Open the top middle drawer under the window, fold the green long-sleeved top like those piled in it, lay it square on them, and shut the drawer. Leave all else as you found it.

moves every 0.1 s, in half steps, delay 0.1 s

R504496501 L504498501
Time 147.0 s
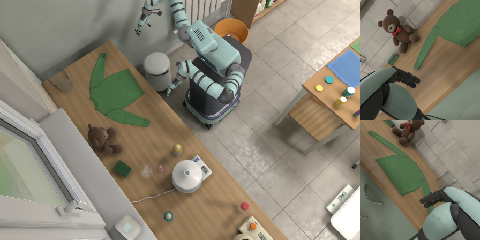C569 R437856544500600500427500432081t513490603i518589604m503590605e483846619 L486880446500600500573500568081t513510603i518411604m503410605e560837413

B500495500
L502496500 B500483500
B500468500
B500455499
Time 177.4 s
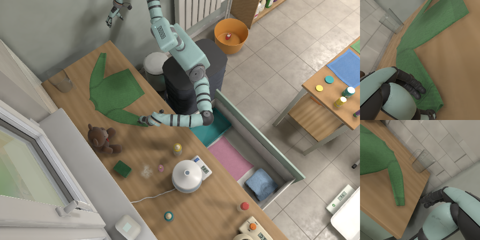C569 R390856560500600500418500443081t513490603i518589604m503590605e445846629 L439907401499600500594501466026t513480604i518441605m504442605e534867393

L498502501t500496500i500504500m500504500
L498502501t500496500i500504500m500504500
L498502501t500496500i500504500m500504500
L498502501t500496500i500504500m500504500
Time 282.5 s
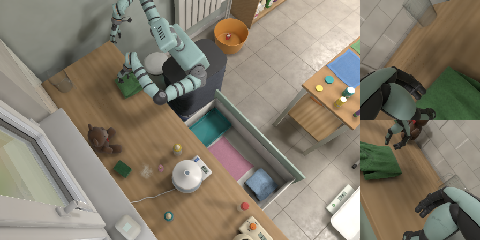C569 R390872539500600500447500415036t513515604i517564605m503564606e431847624 L406886471509599505587490549027t513481604i518441605m504441605e468858423

L504496501
L500498500500500500500t500503500i500497500m500497500
L487504493500498498500t500508500i500491500m500491500
L477510486503498497500t500509500i500491500m500491500e486528507
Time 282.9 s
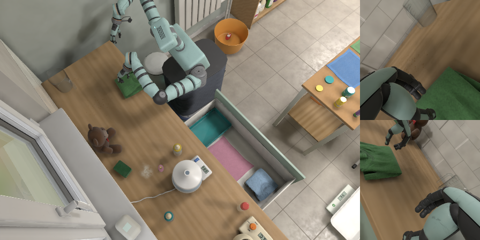C569 R390872539500600500447500415036t513515604i517564605m503564606e431847624 L404886470510599505586489549033t513483604i518438605m503438605e467859423

L473514483503496495500t500507500e486532509
L473518483504496493500m500497500
L477522486503496495500
L480528487503496495500
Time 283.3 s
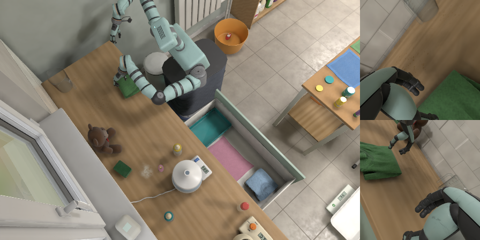C569 R390872539500600500447500415036t513515604i517564605m503564606e431847624 L398891467515599508584483551046t513490604i518432605m503431605e464865425

L486526490503496495500
L493528494503498497500
L499526498
L502522499
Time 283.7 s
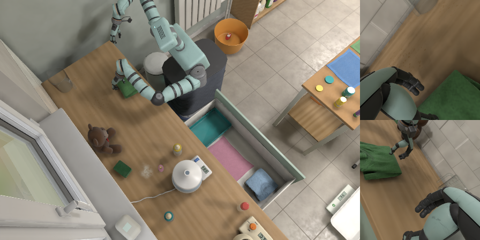C569 R390872539500600500447500415036t513515604i517564605m503564606e431847624 L396898465518598511583479552046t513490604i518432605m503431605e463869426

L502522499
L502520499
L502516499
L504510501
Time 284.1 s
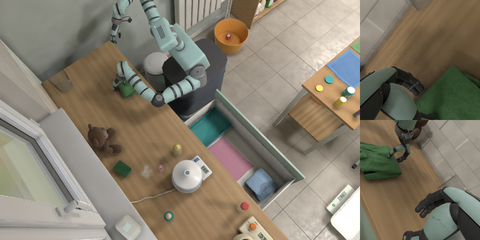C569 R390872539500600500447500415036t513515604i517564605m503564606e431847624 L395903465517598511583480552046t513490604i518432605m503431605e463872425

L504506501
L502506499
L502508499
L504508501
